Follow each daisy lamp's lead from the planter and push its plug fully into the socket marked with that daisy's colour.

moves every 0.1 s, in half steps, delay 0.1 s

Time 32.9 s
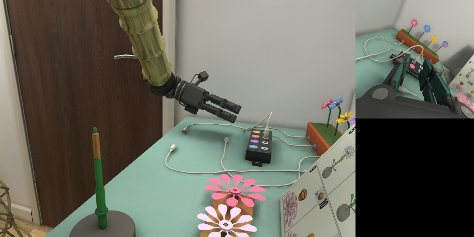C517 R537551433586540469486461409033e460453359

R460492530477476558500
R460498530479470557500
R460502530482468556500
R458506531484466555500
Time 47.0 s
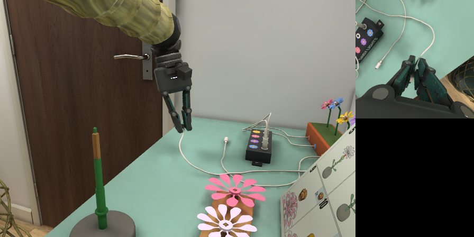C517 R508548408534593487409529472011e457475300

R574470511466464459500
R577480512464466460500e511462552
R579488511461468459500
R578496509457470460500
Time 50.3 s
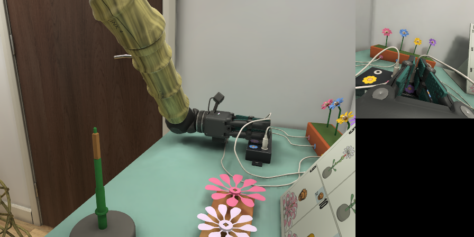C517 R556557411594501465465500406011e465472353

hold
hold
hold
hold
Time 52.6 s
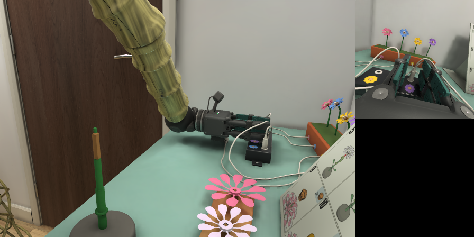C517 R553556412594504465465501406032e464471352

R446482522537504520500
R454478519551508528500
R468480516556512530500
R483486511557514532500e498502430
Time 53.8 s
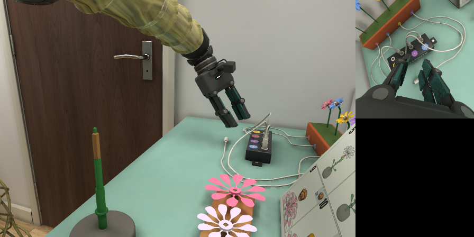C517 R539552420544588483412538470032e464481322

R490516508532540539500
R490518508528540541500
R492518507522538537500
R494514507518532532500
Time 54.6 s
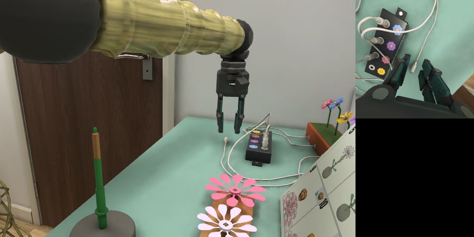C517 R536557422500600500401500516032e464494326

R500500500
hold
hold
hold
R496518501
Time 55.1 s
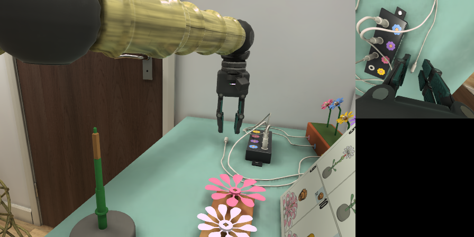C517 R536557422500600500401500517032e464494326

R494536500500498500500
R496546500
R498542501
R498532501
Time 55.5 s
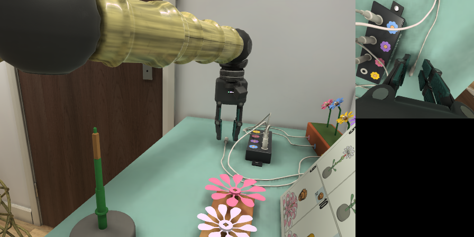C517 R535565422500600500401500516032e464498326

R498522501
R500512500
hold
hold
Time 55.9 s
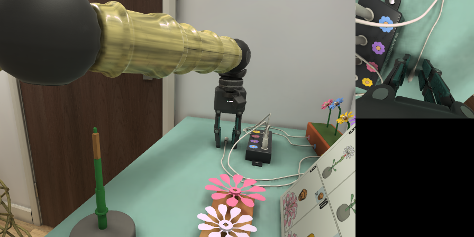C517 R535569422500600500401500516032e464500326

R500504500500500500490
R500504500500500500490
R500504500500500500490
R500504500500500500478
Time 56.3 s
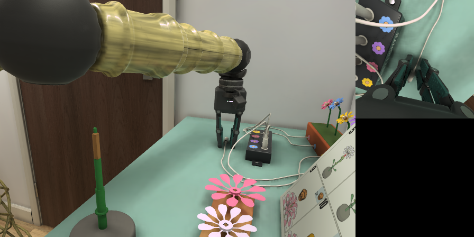C517 R535569422499600500401499516022e464500326

hold
hold
hold
hold
R501488502499498496500
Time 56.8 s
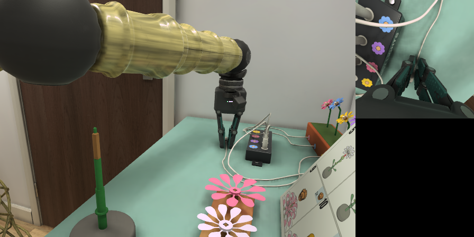C517 R535569422499600500401499516010e464500326

R501464502497492491500
R505434502490482480500
R510414505484468468500
R516420509477460462500
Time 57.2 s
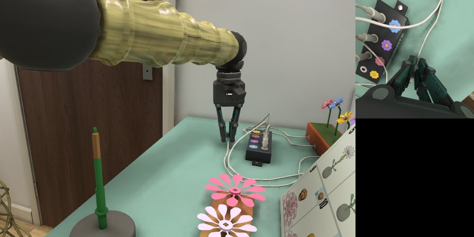C517 R536559423511599496401511506010e464489325

R519442510472460459500e500444504
R523464511469460458500
R524480512466460459500
R524488512463462463500
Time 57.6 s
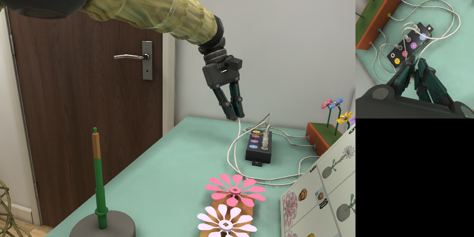C517 R541548425543589484412538470010e464478327

R522496513459466464500
R526502512456468463500
R528506513453470464500
R530506512451474465500
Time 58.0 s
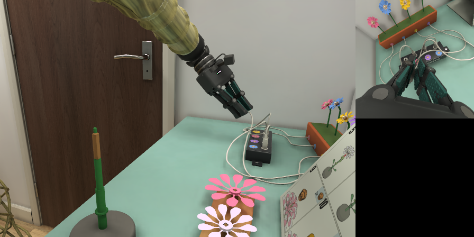C517 R546548427570566474436544437010e465471337

R534506511449478466500
R540508509447482466500
R544510509445484467500
R548512508448488470500
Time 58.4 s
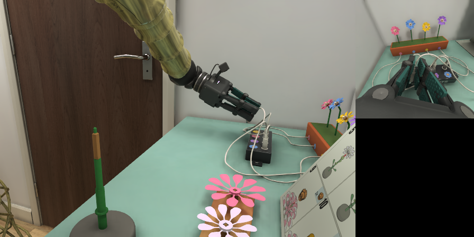C517 R555549429588534467457527414010e464470354

R549512505453494473500
R544510503462496478500
R535508502471498485500
R522504501481500490500
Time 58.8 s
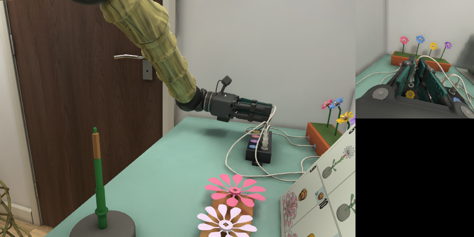C517 R565551430594506466466504406010e463476367

R509502501
R502500499
hold
R499500498
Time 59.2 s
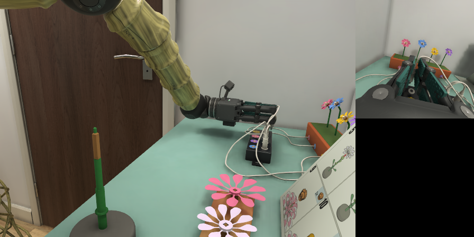C517 R567552430594501465465500406010e463477369

hold
hold
R486502497
R474502493
R481504494
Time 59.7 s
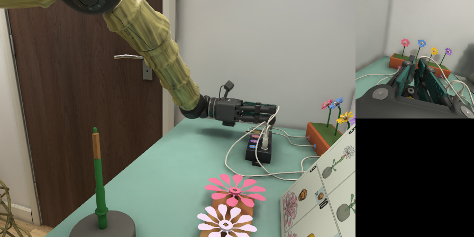C517 R565552430594502465465500406010e463476368

R495506498
R500512500
R500516500
R498518501
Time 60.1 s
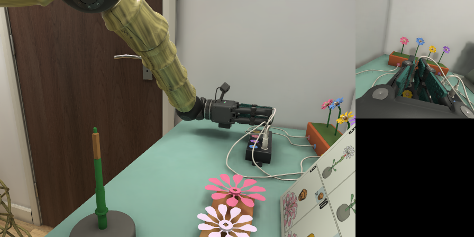C517 R563554429594502465465500406010e463478368

R500522500
R500526500
R499530498
R500530500
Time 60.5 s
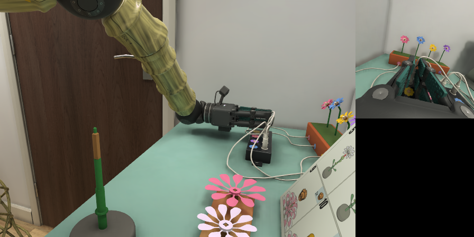C517 R563556429594500465465501406011e463480369

hold
R499508498e501494502
R499498498
R499496498
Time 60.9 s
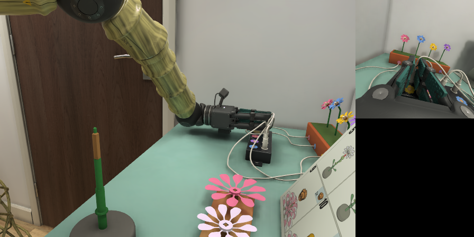C517 R563557429594500465465500406010e463479369

hold
hold
R499496498500500500522
hold
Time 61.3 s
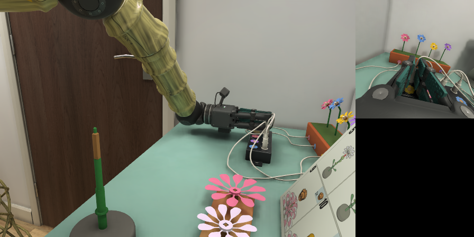C517 R563557429594501466466500406010e463479369

hold
hold
R497500503
R481494507501500504500
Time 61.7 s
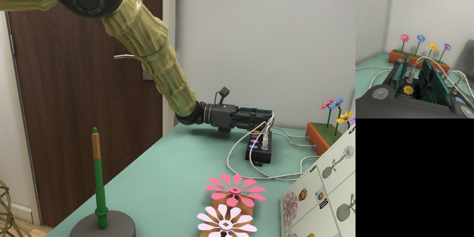C517 R563556429594501466466500406033e463479368

R463486514503500507500
R444468521507500519500
R433454525510500533500
R436440522516502543500
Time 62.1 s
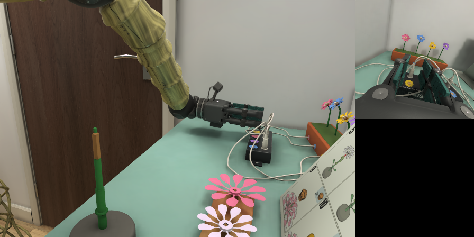C517 R554552433593512466466500406033e463468363

R443440519517502547500
R457444516517500545500
R467452514515500539500e492454456
R476464509511500530500
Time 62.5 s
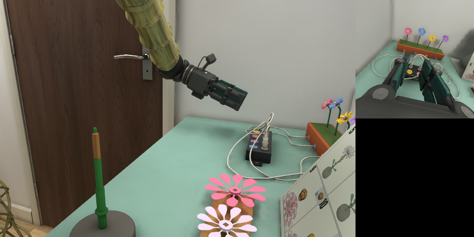C517 R541539437582548470465500406033e462456352

R483474506508500521500
R494488502504500511500
hold
hold
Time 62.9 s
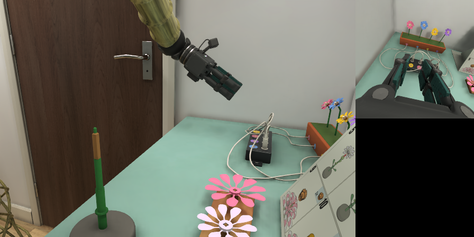C517 R539535438577557472465500406033e461454349

hold
hold
R498500501
hold
hold
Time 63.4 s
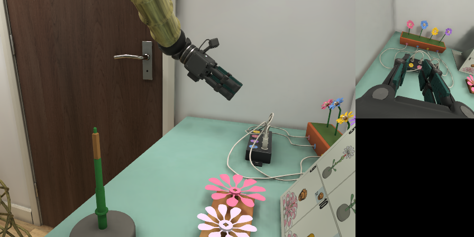C517 R539535438577557472465500406033e461454349

hold
hold
hold
hold
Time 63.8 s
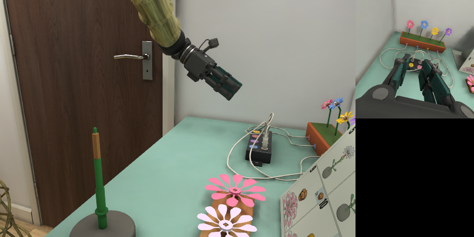C517 R539535438577557472465500406033e461454349

hold
hold
hold
hold
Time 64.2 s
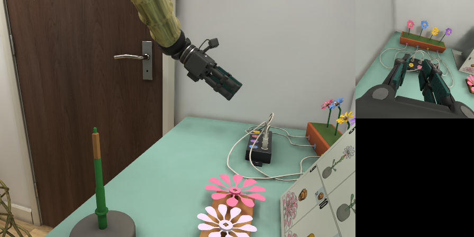C517 R539535438577557472465500406033e461454349

done
